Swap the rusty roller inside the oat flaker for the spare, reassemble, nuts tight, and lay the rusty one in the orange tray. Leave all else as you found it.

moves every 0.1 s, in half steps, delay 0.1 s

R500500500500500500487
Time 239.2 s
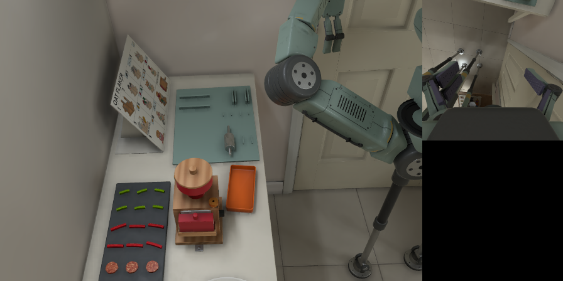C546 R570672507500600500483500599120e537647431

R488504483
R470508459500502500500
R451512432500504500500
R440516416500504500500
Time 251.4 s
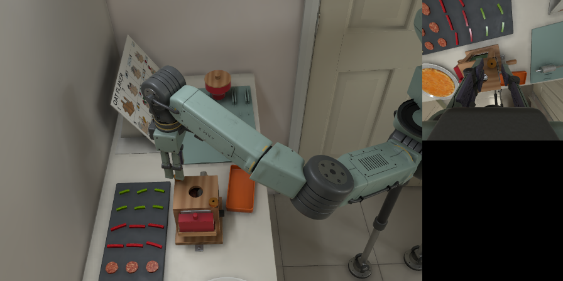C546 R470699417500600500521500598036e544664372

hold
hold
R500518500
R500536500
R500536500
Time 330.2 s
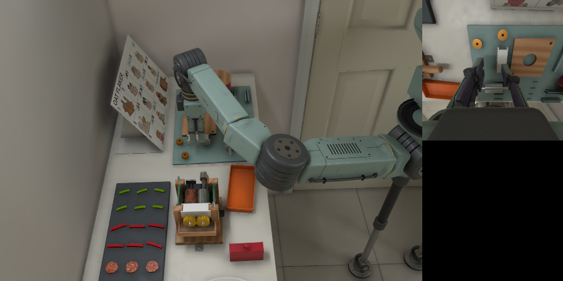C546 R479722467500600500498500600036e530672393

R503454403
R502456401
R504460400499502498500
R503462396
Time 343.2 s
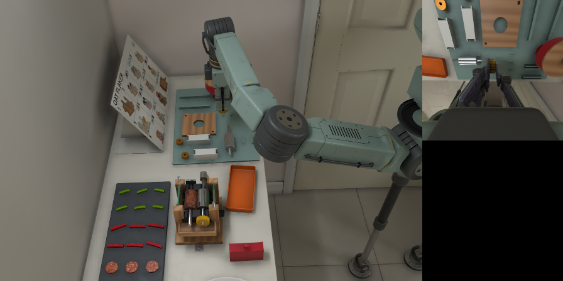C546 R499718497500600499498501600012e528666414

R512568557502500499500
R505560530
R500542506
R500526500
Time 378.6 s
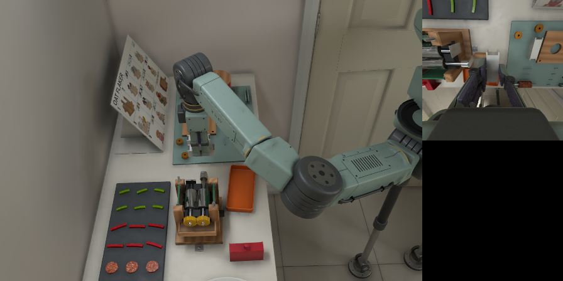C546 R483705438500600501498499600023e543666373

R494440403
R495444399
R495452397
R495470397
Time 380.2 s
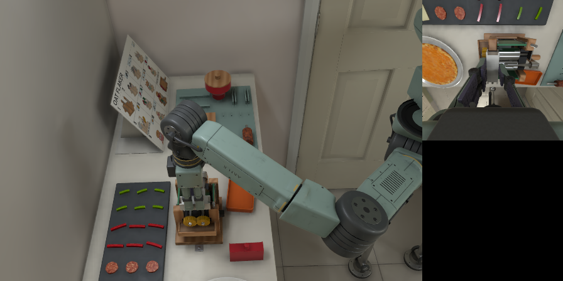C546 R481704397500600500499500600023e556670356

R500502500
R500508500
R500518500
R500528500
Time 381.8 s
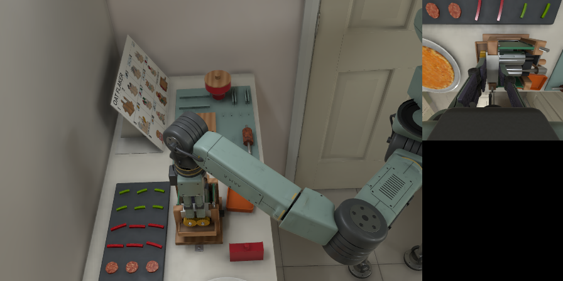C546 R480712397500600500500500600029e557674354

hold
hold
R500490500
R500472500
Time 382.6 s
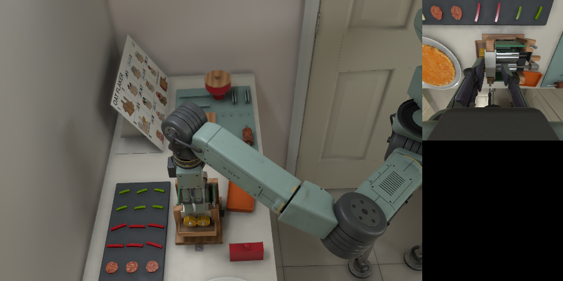C546 R480703401500600500500500600036e554669358

R498494606
R496508613500498500500
R497516610
R497522610
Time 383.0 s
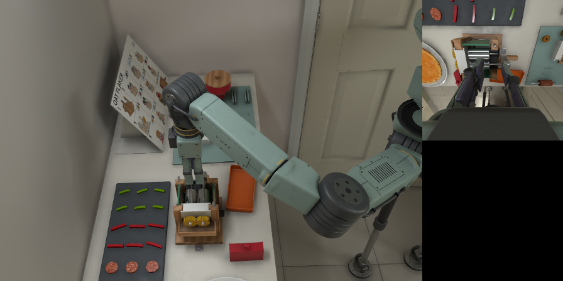C546 R480703421500600500499500600036e546667368

R498526608
R498530606
R497532608
R496536606500498500500
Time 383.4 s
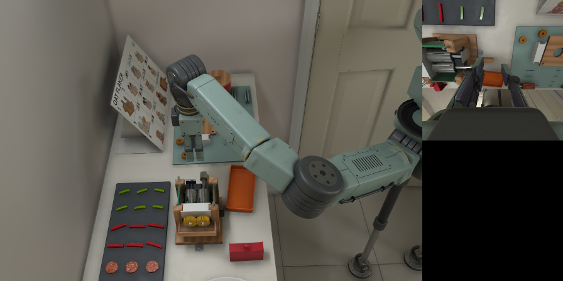C546 R480708444500600500499500600036e537668380

R497538602
R499544601
R499548595
R497554591
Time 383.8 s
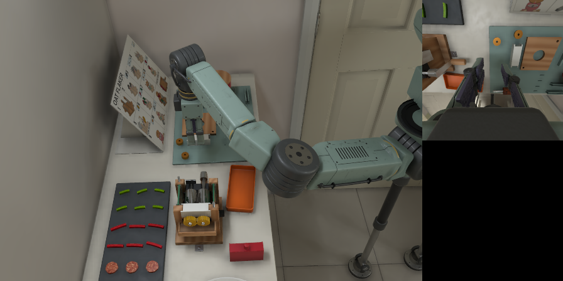C546 R479716465500600499498501600036e530672395

R497554570
R499552542
R499540517
hold
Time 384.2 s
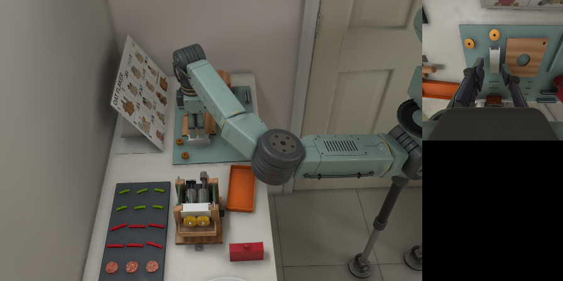C546 R479727477500600499498501600036e526676402

hold
hold
R500500500
hold
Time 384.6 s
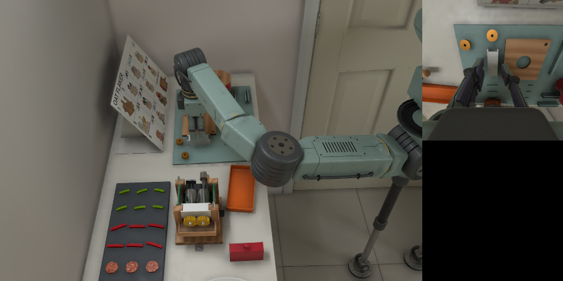C546 R479728477500600500498500600036e526677402

R500510500
R502530499
R502538499
R500528500
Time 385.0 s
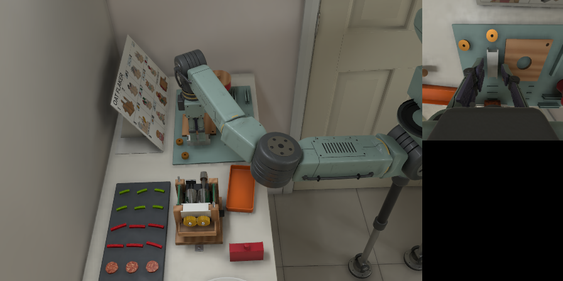C546 R479732477500600500498500600036e526679401

R500512500
R500504500
hold
R500500500500500500477
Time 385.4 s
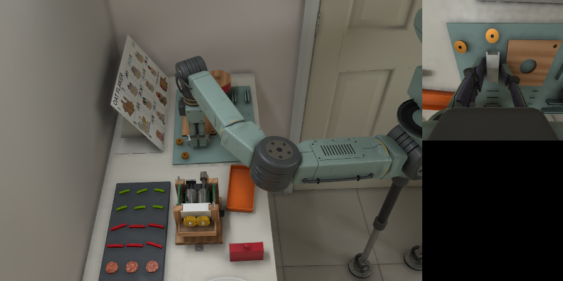C546 R479735477500600500498500600036e526680401

hold
hold
hold
hold
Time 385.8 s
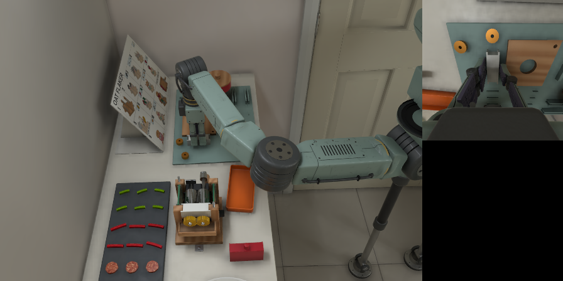C546 R479735477500600500498500600023e526680401

hold
hold
hold
hold
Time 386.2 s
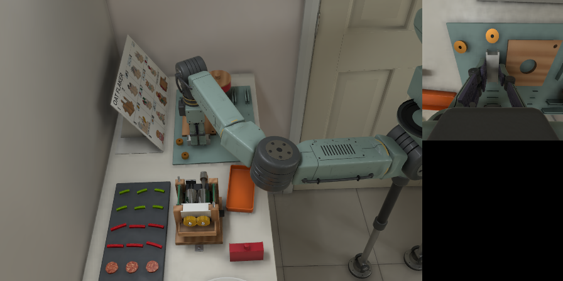C546 R479735477500600500498500600023e526680401

hold
R501498502
R501486502
R500470500
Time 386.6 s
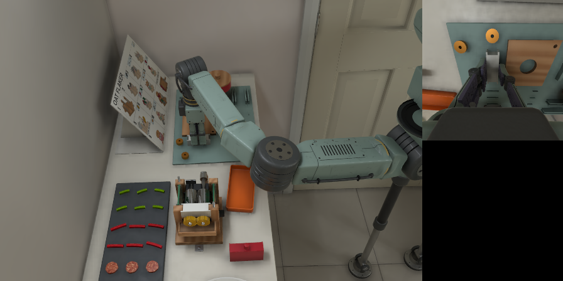C546 R479735478500600500498500600023e526679401

R501442489
R500420479
R501408462
R502410447
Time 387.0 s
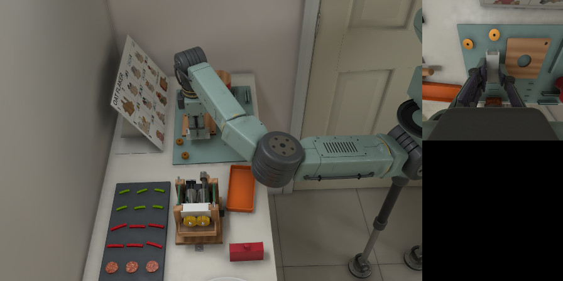C546 R479722475500600500498500600023e528672399

R502420432
R500424422500502500500
R503432417
R502438413
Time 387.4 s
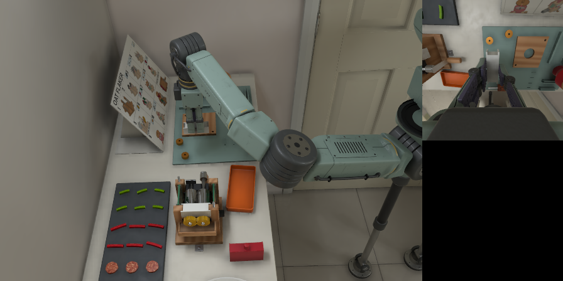C546 R479705461499600501499499600023e534665389

R503446409
R503452405
R503462403
R503470398
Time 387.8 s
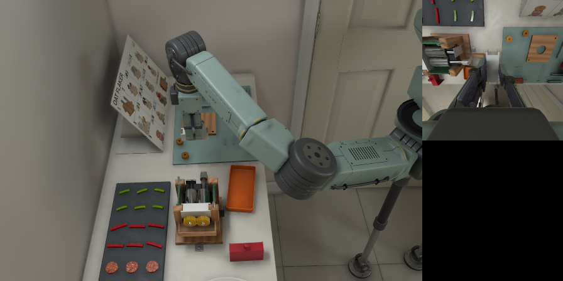C546 R480695442500600501499499600023e541662379

R503488398
R503506403497502499500
R502532420
R501552449
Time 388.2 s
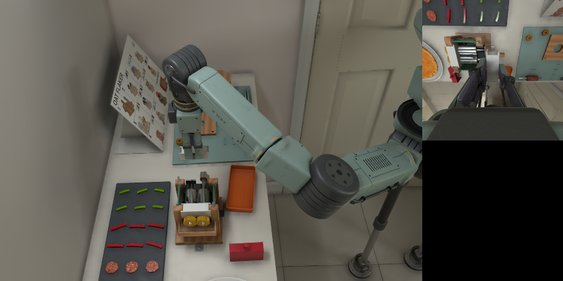C546 R480693421500600500499500600023e548664368

R500556475500500500500
R499546492
R500524500
R501510502
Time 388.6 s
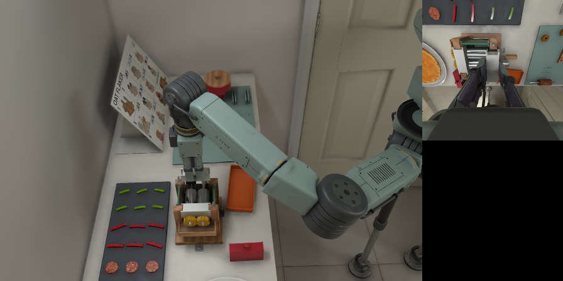C546 R480703417500600500499500600023e549669364

hold
hold
hold
hold
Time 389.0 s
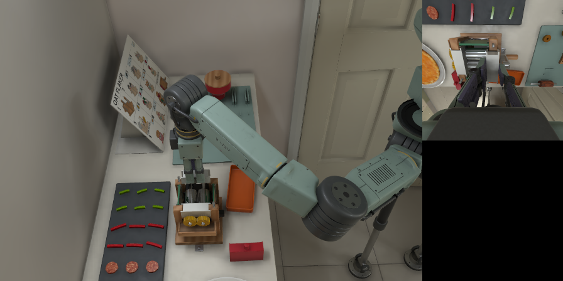C546 R481704417500600500499500600023e549669364

hold
hold
hold
hold
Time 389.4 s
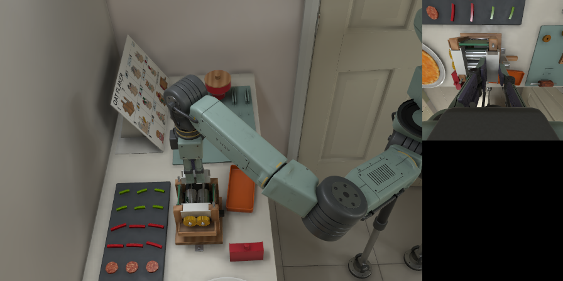C546 R481704417500600500499500600023e549669364

hold
R500502500
R498508501
R498518501
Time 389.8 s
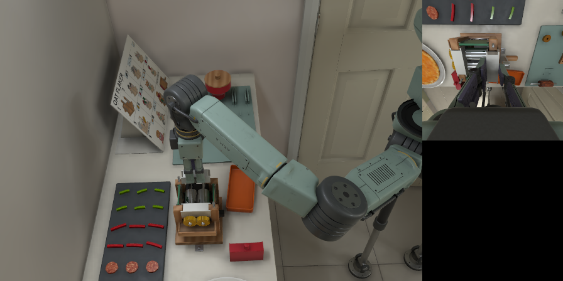C546 R481704417500600500499500600023e549669363

R501528502500502500500
R500530500
R500532500
R500520500
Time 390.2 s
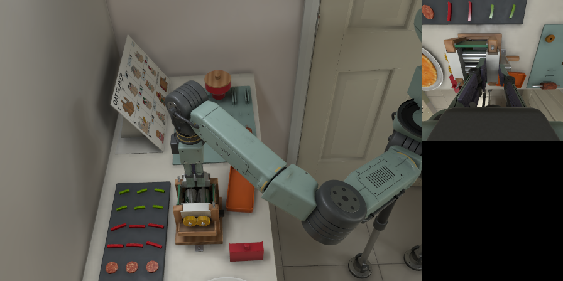C546 R481710417500600500500500600023e549672362

R500512500
R500504500
hold
hold
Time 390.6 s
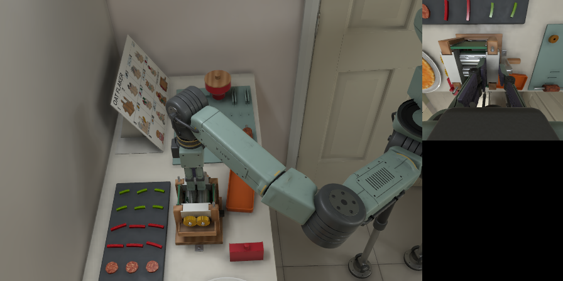C546 R481712417500600500500500600023e549673362

hold
R500504500500500500513
hold
hold
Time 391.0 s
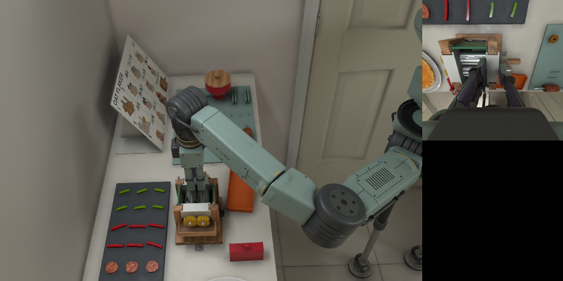C546 R481712417500600500500500600025e549673362

hold
hold
hold
R500490500
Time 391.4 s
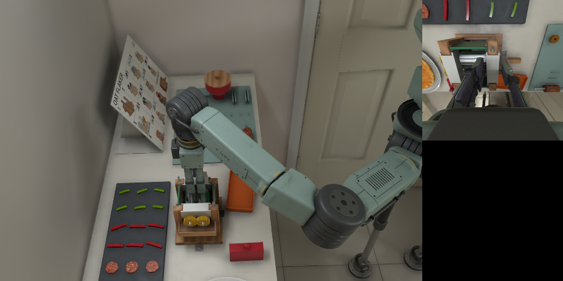C546 R481712417500600500500500600036e549673362

R500472500
R507456489500488500500
R522448470500466500500
R540446447500446500500
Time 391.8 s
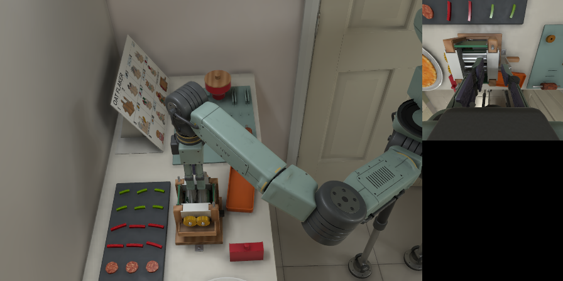C546 R481706416500600500495500600036e551669361

R554450431500434500500
R563462419500428500540e582466449
R567476414500426500540
R570496409499424498540
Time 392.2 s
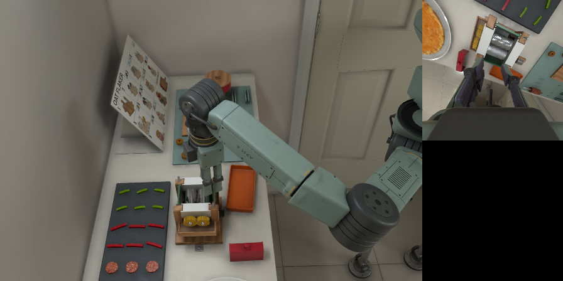C546 R493697401499600500450500587039e567662351

R568518411501426497540
R559546422501426497540
R550572434500426500537
R535592453500428500500
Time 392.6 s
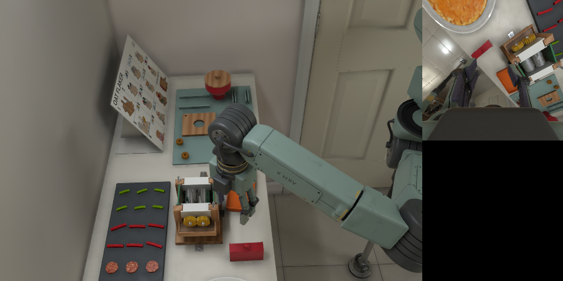C546 R506702384500600500413500549072e585664342

R523604467500426500500
R514598483501436497500
R506576494499456498500
R502550499500476500500
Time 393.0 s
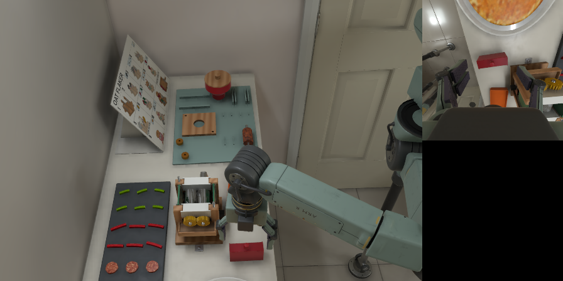C546 R510722378500600500400500504096e591669338

R500522500
R500506500500498500500
R500500500
hold
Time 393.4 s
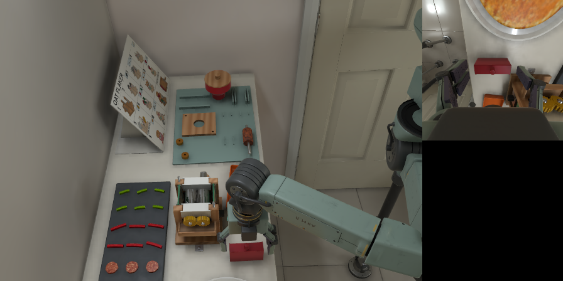C546 R510727378500600500400500497096e591670338

hold
hold
R500520500
R500538500
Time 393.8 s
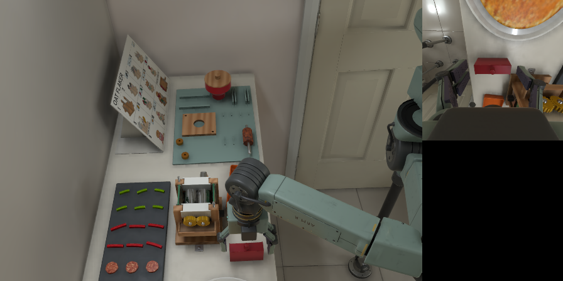C546 R510727378500600500400500497096e591671338

R500538500
R497520499
R500506500
hold
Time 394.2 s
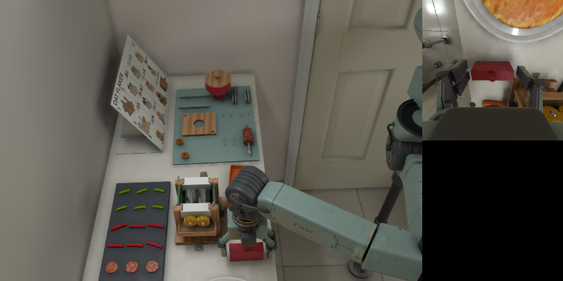C546 R510733378500600500400500497096e590673337

R500500500500500500476
hold
hold
hold
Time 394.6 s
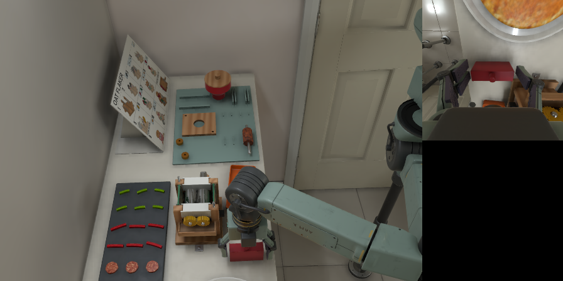C546 R510733378500600500400500497087e590673337

hold
hold
hold
hold
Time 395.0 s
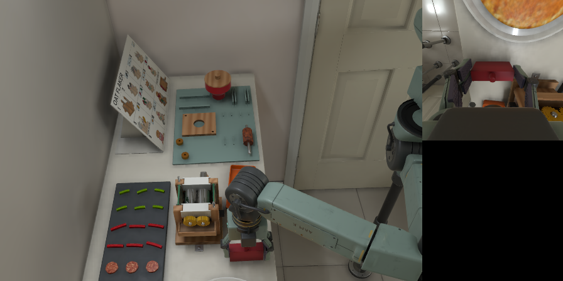C546 R510733378500600500400500497081e590673337

R500498500
R500486500
R500470500
R494440502
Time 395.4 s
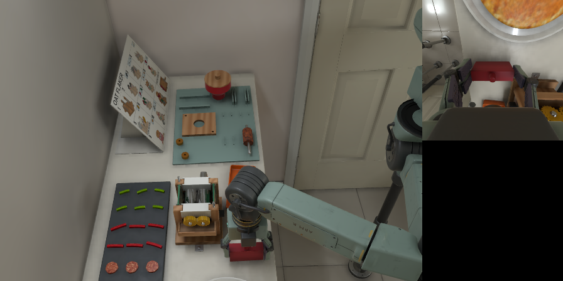C546 R510731378500600500400500497081e591672337

R485416505500502500500
R470400512
R457402516500502500500
R442406521
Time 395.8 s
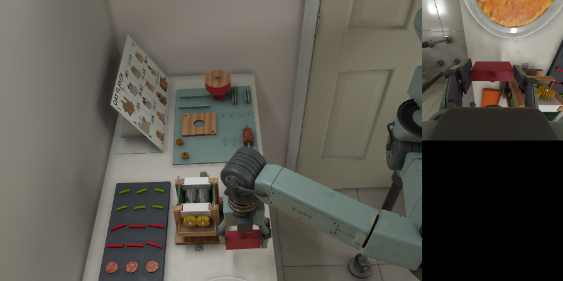C546 R506714380500600500400500498081e585664342

R430414524500502500500
R421430529
R415444531
R422470527499502503500
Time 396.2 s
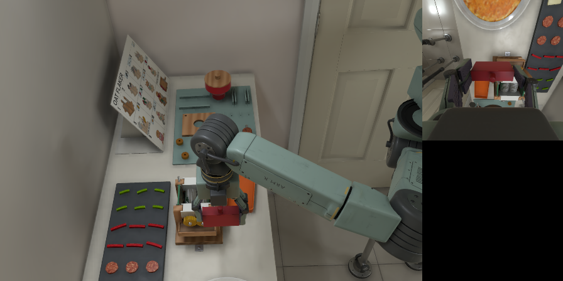C546 R491697385501600501400501499081e569657352

R440498521
R464522511
R486534502
R497526499
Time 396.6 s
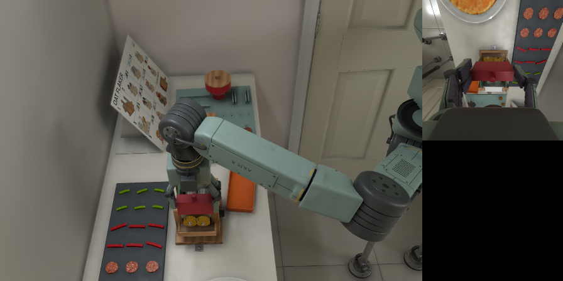C546 R481698389500600500400500500081e562659356

hold
hold
hold
hold
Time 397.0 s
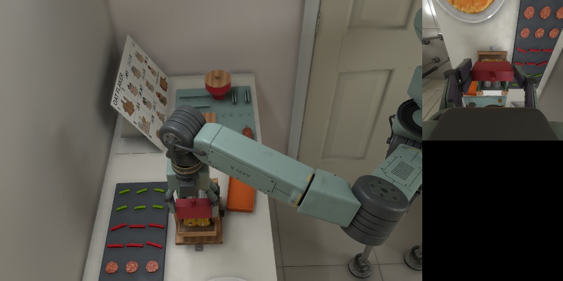C546 R481700389500600500400500500081e562659356

hold
R500504500
R502508499
R502520499
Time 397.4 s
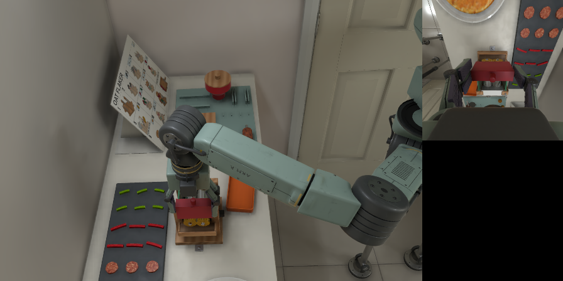C546 R481700389500600500400500500081e563660356

R500530500
R500538500
R500540500
R501540502e502510493
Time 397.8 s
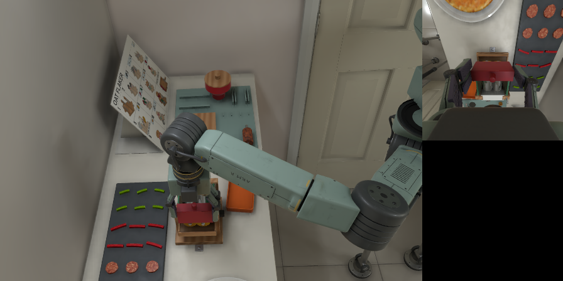C546 R481707388500600500400500500081e563663354

R501536502
R500530500
R500526500
R500518500
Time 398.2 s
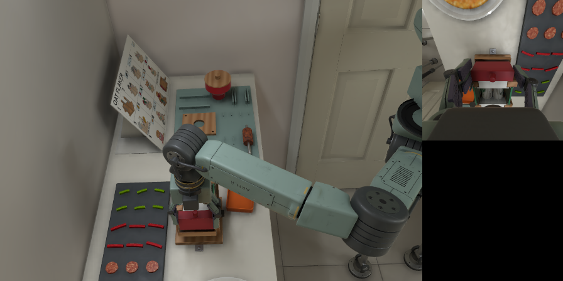C546 R481714389500600500400500500081e563665353

R500512500
hold
hold
hold
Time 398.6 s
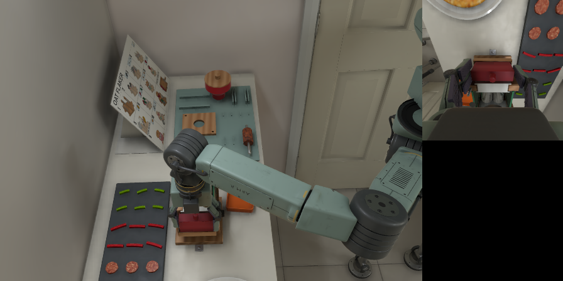C546 R481715389500600500400500500081e563665353

hold
R500504500500502500515
hold
hold
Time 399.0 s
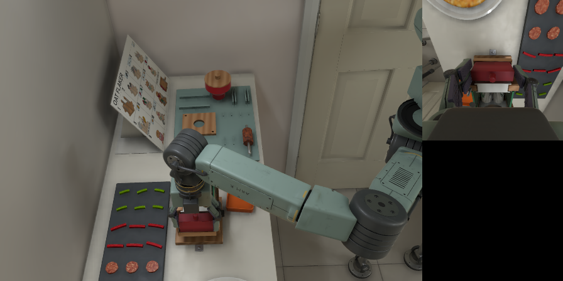C546 R481716389500600500400500500082e563666353

hold
hold
hold
R500498500
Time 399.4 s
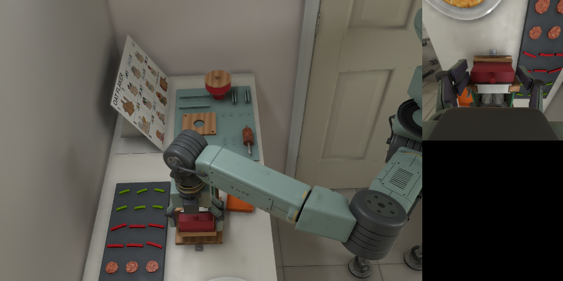C546 R481716389500600500400500500096e563666353

R500478500
R501456502
R500432515
R502422533500498500460
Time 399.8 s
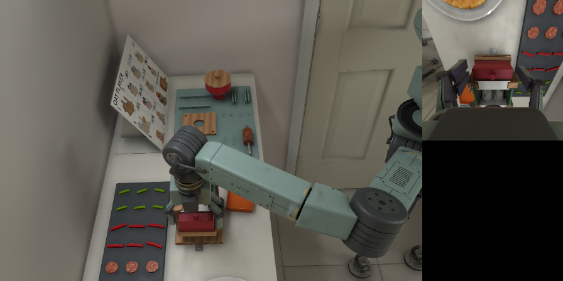C546 R481710389500600500400500500096e563662354

R504432564500498500460
R504456593500500500460
R507480613500500500500
R506498618
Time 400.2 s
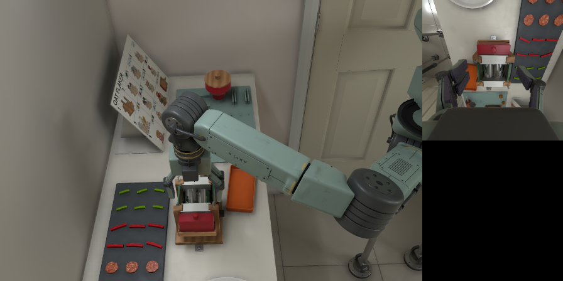C546 R482698403500600500400500500096e558656362

R508512617
R506520618502500499460e450518541
R508526617502498499466e447524544
R506530611e450520547
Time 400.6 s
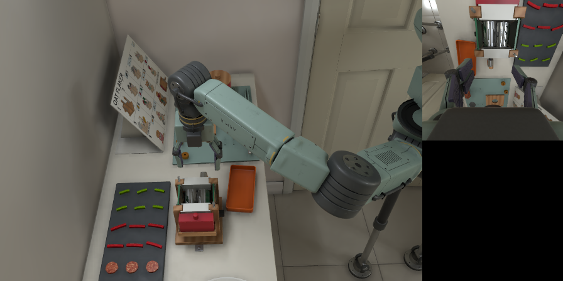C546 R483701428500600500400500499070e548658371

R506532611
R507536613
R505540610
R506542611
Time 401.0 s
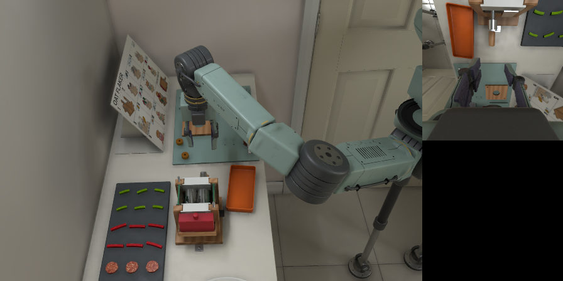C546 R484708451500600500400500499049e539660383

R507542609
R508546611
R505548608501498502500
R504550606
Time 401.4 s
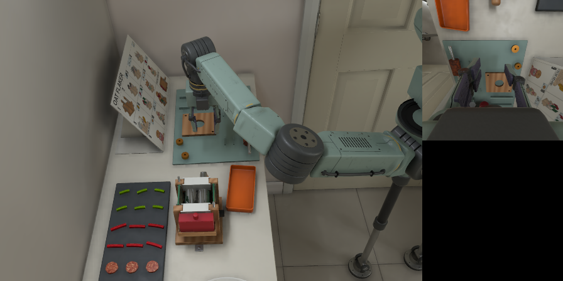C546 R486717474500600500400500498049e531664399

R507552601
R507556594
R503552568
R502544539
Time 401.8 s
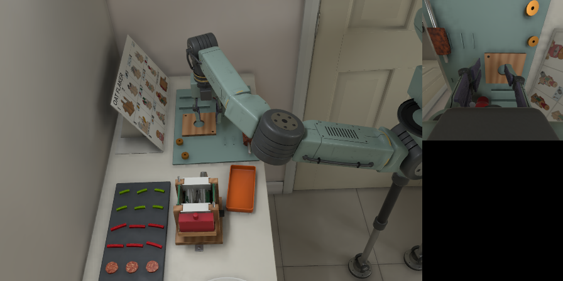C546 R487728494500600500400500498049e526669414

R500528515
hold
hold
hold
